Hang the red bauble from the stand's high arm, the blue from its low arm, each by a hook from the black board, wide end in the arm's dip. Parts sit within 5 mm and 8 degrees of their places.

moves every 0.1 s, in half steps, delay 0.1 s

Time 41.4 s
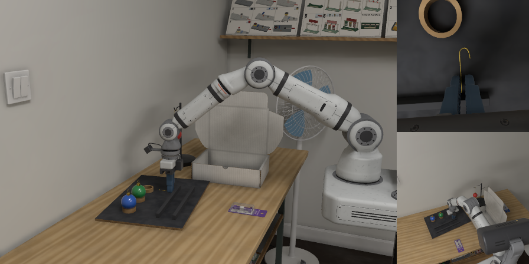C514 R473651621499600500522500598006e550540613

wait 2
R502504498
R501506496
R498506491
R493508484
R487506475
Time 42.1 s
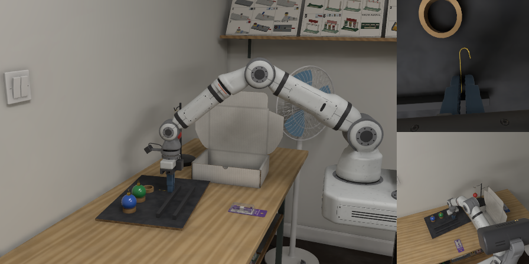C514 R473651621500600500522500598005e550540612

R482506468
R479506465
R500500500500500500500
hold
hold
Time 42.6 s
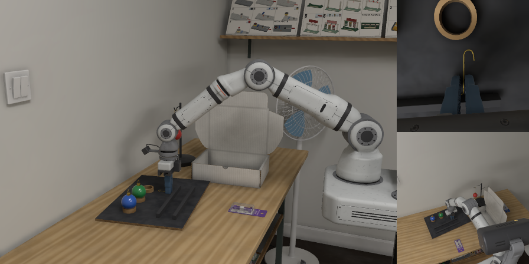C514 R472651618500600500522500598006e549541611

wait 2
R500500502
R499500504500502500500
R500500508
R502502511500502500500
R503502513500502500500
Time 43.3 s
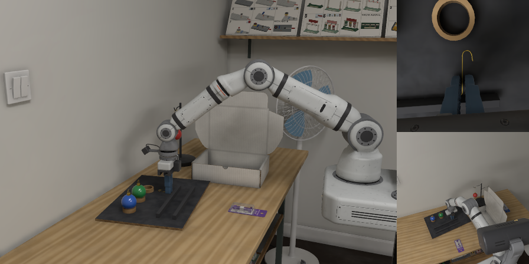C514 R472651619500600500522500597006e549541612

R505502515
R504502517
R504502517
R503502515
R503502515
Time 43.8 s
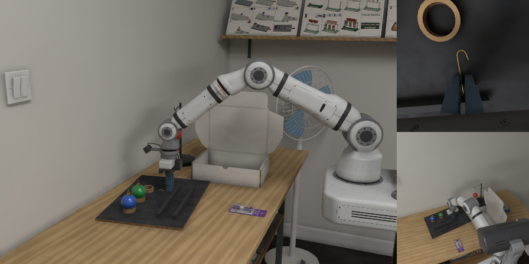C514 R473651622500600500523500597006e549541614

R504502517
R504502517
R504502517
R503502515
R503502515
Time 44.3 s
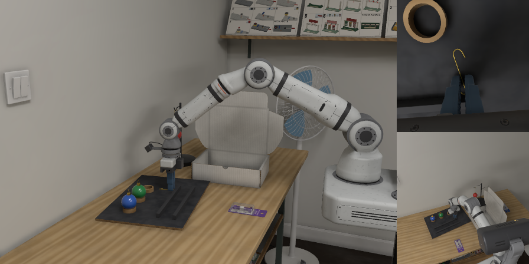C514 R473651626500600500523500597006e550540615

R505502515
R504502517
R504502517
R503502515
R503502515
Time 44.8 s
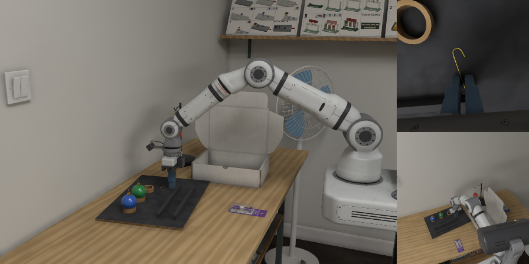C514 R474651630500600500523500597006e550540617

R505502515
R504502517
R504502517
R504502517
R505502515
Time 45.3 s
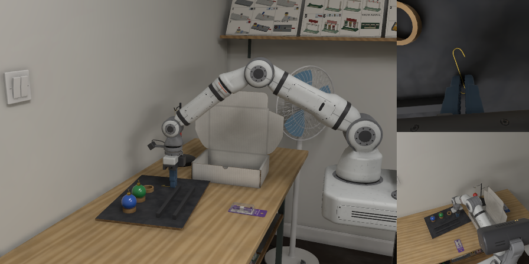C514 R475651633500600500523500597006e551540619

R507502514
R508502510
R511502506
R514502503
R516502499
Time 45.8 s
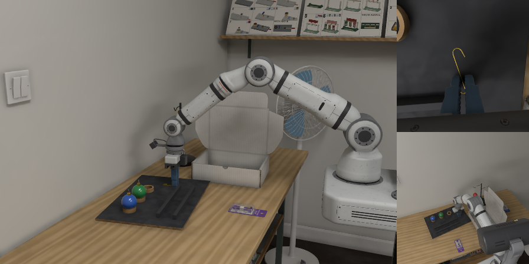C514 R477651636500600500523500597006e552539621

R517502496
R518502494
R518502494
R518502494
R515502495
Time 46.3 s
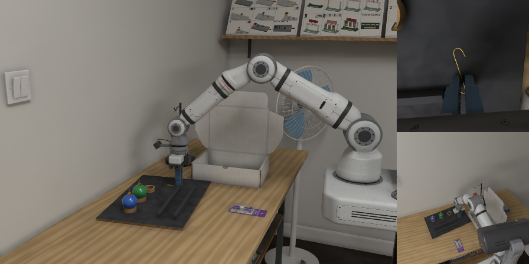C514 R480651636500600500523500597006e553536621

R513502495
R511502496
R509502496
hold
hold
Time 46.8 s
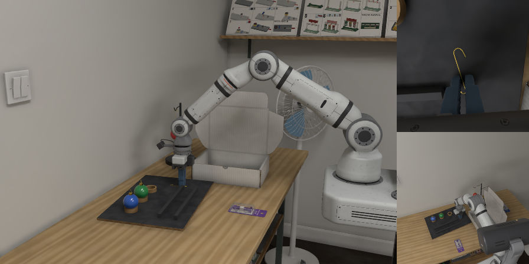C514 R483651635500600500523500597006e555534620

R503502497
R505502495
R508502491500502500500
R510502490
R511502488
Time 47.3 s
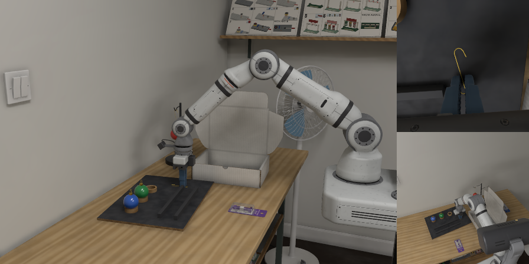C514 R485651634500600500524500597006e555533620

R511502488
R511502488500502498500
R513502486
R509502488500502500500
R507502487
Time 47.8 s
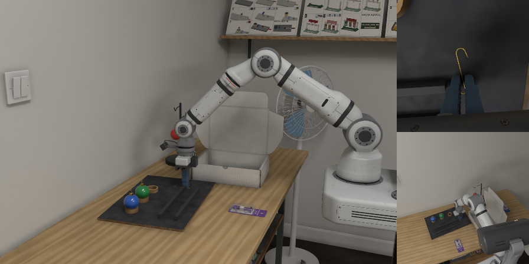C514 R487651631500600500526500597005e556531618

R501502486
R493502484
R488502481
R486502479
R483502476
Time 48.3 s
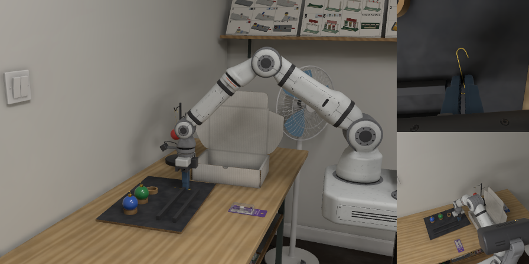C514 R487651628500600500526500597005e556531617

R483502476
R483502476
R483502476
R483502474
R483502476
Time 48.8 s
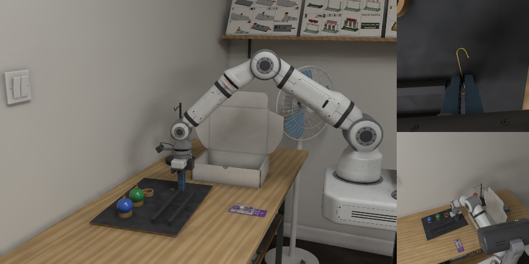C514 R483651622500600500526500597005e554533614

R483502476
R481502475
R481502473
R481502473
R483502476
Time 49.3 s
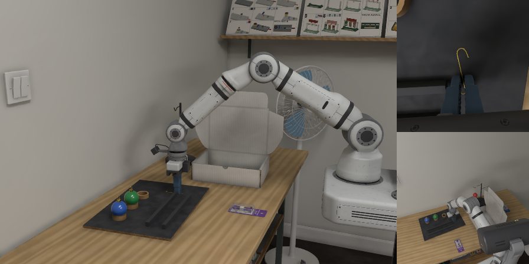C514 R479651617500600500526499597005e552535611

R485502476
R486502481
R489502485
hold
hold
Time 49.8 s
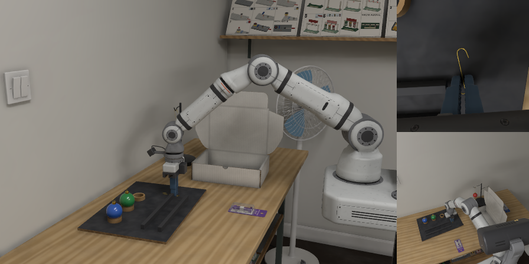C514 R477651612500600500526499597005e551537608

R497502497
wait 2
R497502497498502500500
R498500498498504500500
R502500498500506502500
R506500501500506502500
R512500503
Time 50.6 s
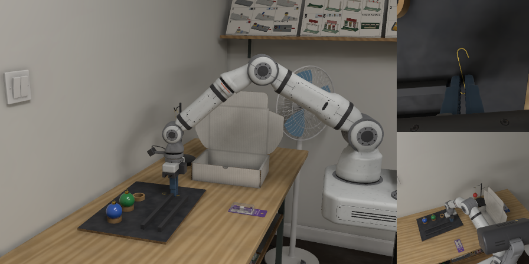C514 R477651612500600500529500596006e552536608

R514500503500502500500
R516500501
R518500502
R518500502
R516500501
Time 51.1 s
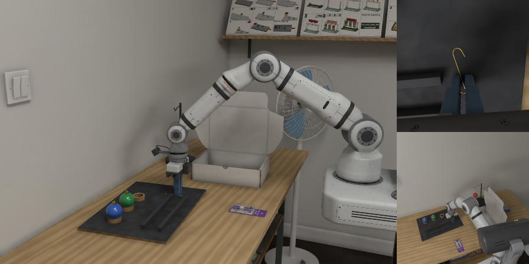C514 R481651613500600500530500595006e553533608

R516500499
R515500499
R515500497
R515500495
R518500494
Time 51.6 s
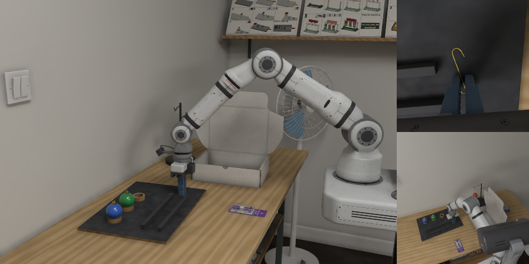C514 R484651612500600500530500595006e555531608

R517500496
R515500495
R515500495
R515500495
R517500496
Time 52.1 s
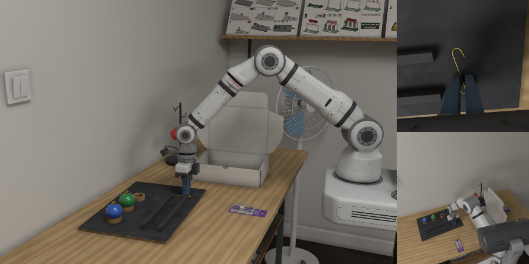C514 R488651611500600500530500595006e556529608

R515500495
R515500495
R515500495
R517500496
R518500494
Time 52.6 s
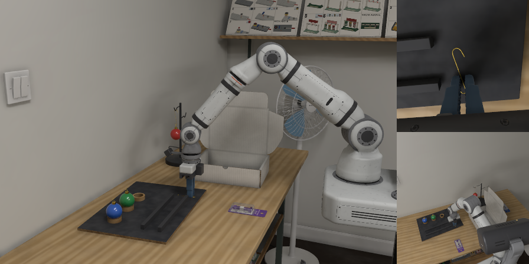C514 R493651610500600500530500595006e558526607

R516500493
R515500495
R515500495
R515500495
R515500495
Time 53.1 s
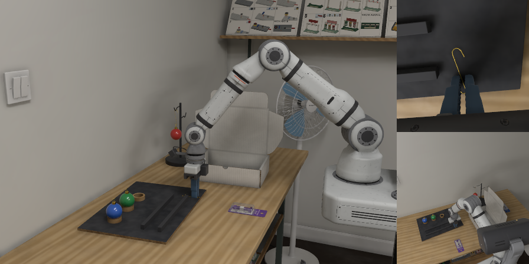C514 R496651609500600500530500595006e560524606

R515500495
R517500496
R518500494
R515500495
R511500496
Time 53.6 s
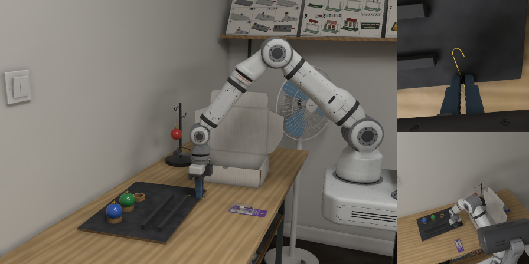C514 R500651608500600500530500595006e561522606

R507500497
R504500499
hold
hold
R500498500
R500496500
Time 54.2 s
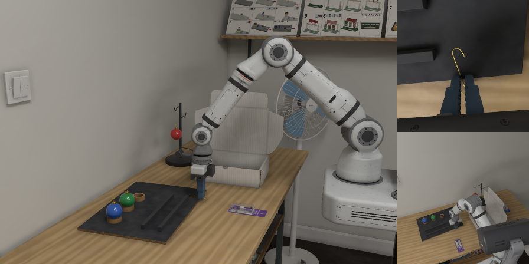C514 R502651607500600500530500595006e562521605

R502496500500494500500
R506496499500488500500
R510498500500480500500
R513498499500476500500
R513500499500476500500
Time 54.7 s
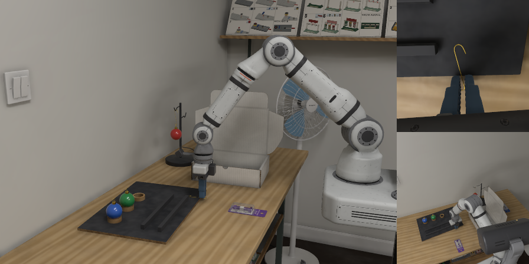C514 R503651607500600500520500598006e563521605

R511500498500480500500
R508500500500488498500
hold
hold
hold
R500502500
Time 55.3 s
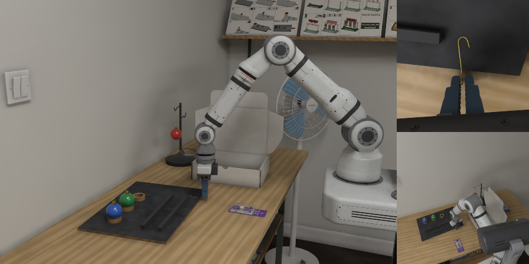C514 R505651607501600500509500600006e564520605

R500504500
R500506500
R500506500
R500506500
R500506500
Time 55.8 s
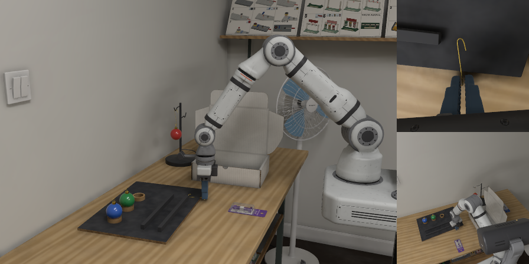C514 R505652607501600500509500600006e563520605

hold
hold
hold
hold
R500500500500500502497
hold
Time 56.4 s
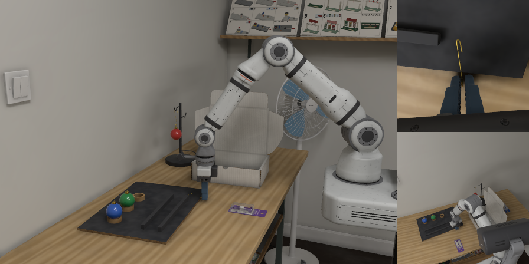C514 R505652607501600500509500600006e563521605

R500500500500500500500
hold
hold
hold
R500494498
R500488500
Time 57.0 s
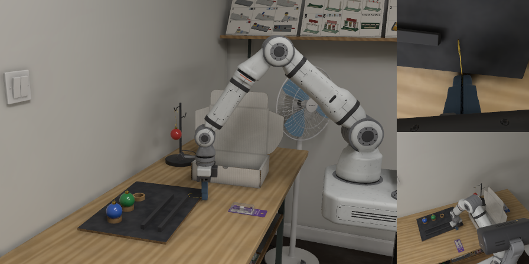C514 R505653607500600500509500600001e563521605

R502478500
R500470500
R495464497503502497500
R486464491508506493500
R473476484513510486500
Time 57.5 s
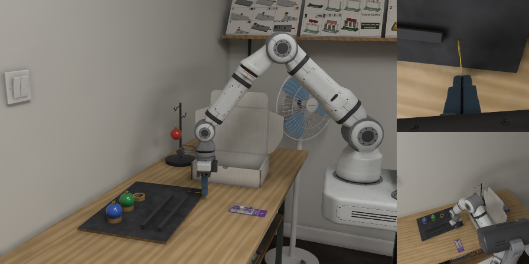C514 R504647607501600501509499600001e565518605

R462486477520514482500
R455494474525516479500
R453494471525518479500
R453494471525518479500
R455496472523518478500
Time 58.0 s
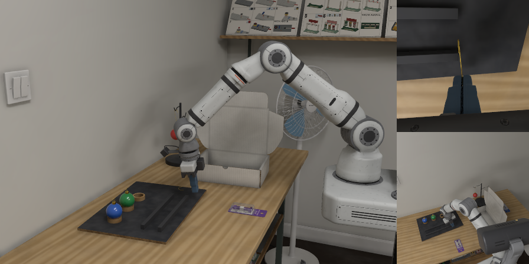C514 R495643601517597516520481596001e558527597

R464502478518514483500
R477508485513510488500
R489508494
R497508497
R500504500502500500500
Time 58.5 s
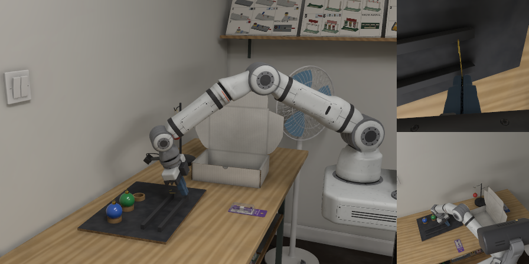C514 R487644596531591527526465590001e549542591

hold
R500500500500500500500
hold
hold
R500502500
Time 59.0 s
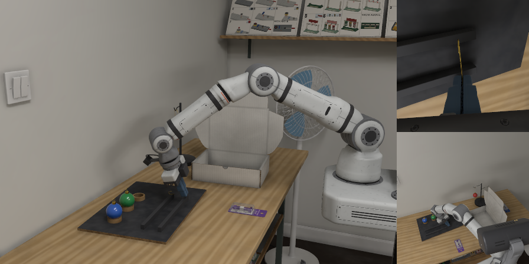C514 R487644596531591527526464590001e548543591

R500504500
R500506500
R500506500
hold
R500502500500500500508
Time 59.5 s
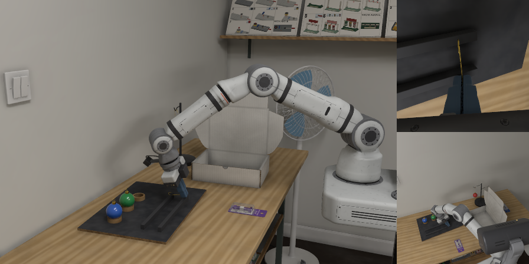C514 R487645596531591527526464590001e548543591

hold
hold
hold
hold
hold
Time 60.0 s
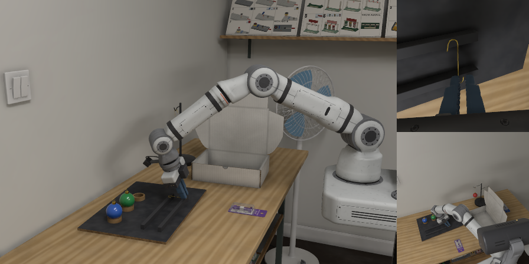C514 R487646596531591527526464590008e548544591

hold
R500496498
R498492498
R497486495
R493482494502500500500
R490476498510502500500
R489474502520502500500
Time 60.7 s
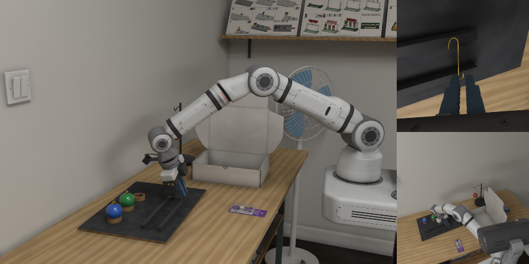C514 R486642596531590529527462589008e548543590

R489472504530504502500
R487470505536504504500
R486468509540506503500
R486470509540506503500
R489474506534504501500
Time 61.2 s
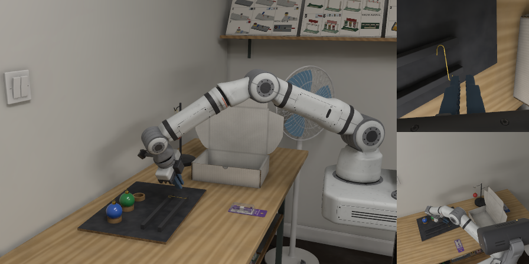C514 R483635597531580551531441575008e547547585

R491480502526502502500
R495488503514502501500
hold
hold
hold
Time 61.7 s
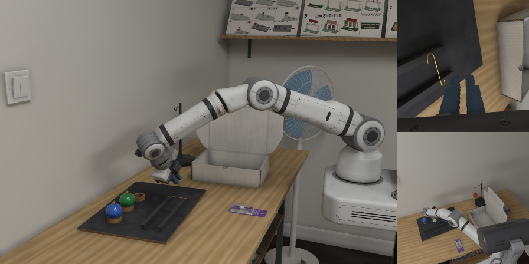C514 R481632598532572562533431564008e546552581

hold
R500508498500498500492
R501516496
R499528494500494500500
R498538491500492500500
R496544489500492500500
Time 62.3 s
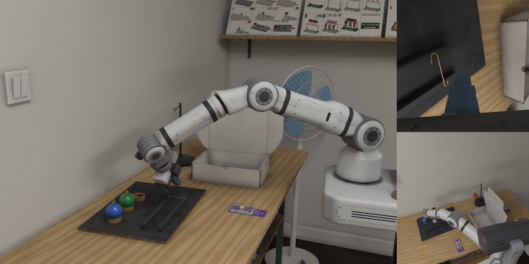C514 R481636597530572563531431565000e545554580

R496542489500492500500
R497532493500494500500
R499522496500494500500
R498510498
R500504500500498500510
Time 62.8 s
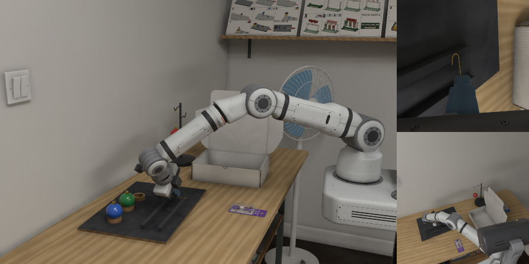C514 R481644595527572564527430566000e544558579

R500500500500500500508
hold
hold
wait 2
R502500502
R501502504
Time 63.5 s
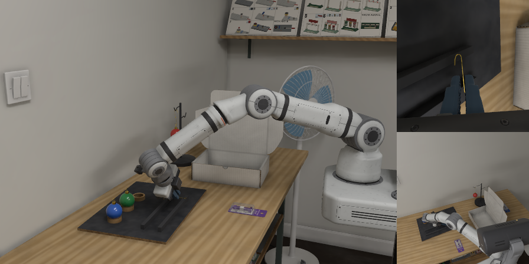C514 R481645595526572564527430567006e544558578

R503504507500502502500
R503508507
R504508509
R504510509
R504510509
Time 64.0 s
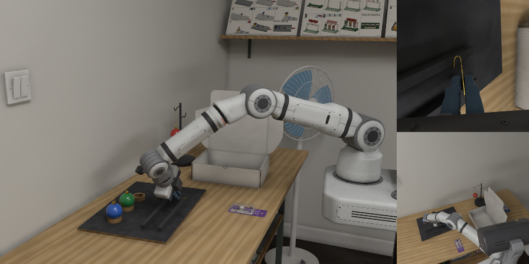C514 R481646597526572564528431567006e544558579

R505510507
R503506507
R501502504
hold
R502500500500500500497
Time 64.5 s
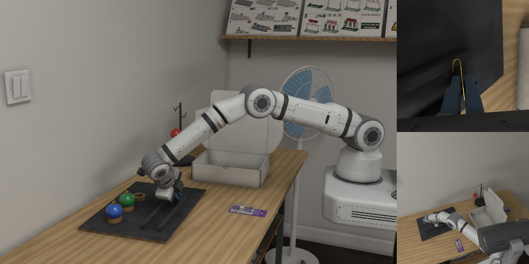C514 R482648598526572564528431567006e544558580

hold
R500500500
hold
hold
hold
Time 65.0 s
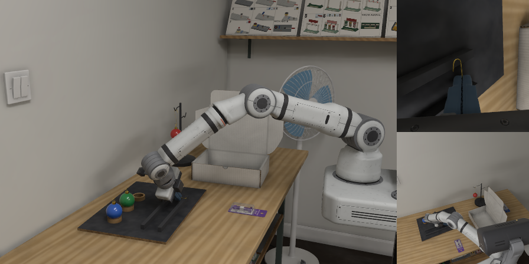C514 R482648598526572564528431567000e544558580

R500496500
R500492498
R497484495496498501500
R490480490491496504500
R479478483483496511500
R470480477479494514500
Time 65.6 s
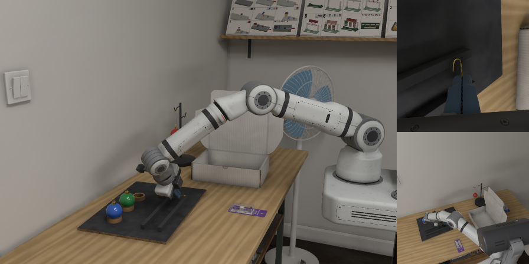C514 R480645597523577560529436571000e545554581

R464480470474492517500
R461482465469490520500
R457482460467492521500
R457480460465492519500
R456480460467490519500
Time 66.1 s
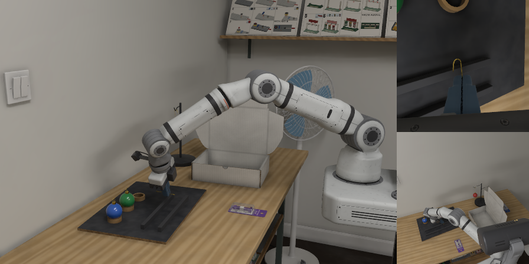C514 R471641589507590542531458585000e548547582

R456478458467490519500
R456478456467490519500
R454476455465490519500
R454476457467490521500
R454476457467492521500
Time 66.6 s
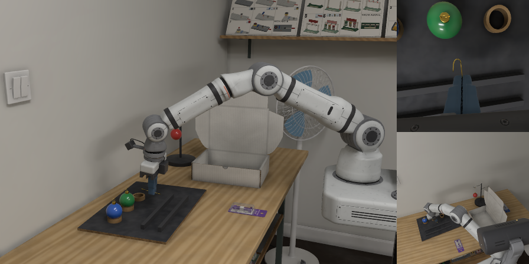C514 R460635578490598515528489595000e550541586

R454476455467492521500
R452474455467492521500
R452474455467492521500
R451474454467490521500
R451474454467490521500
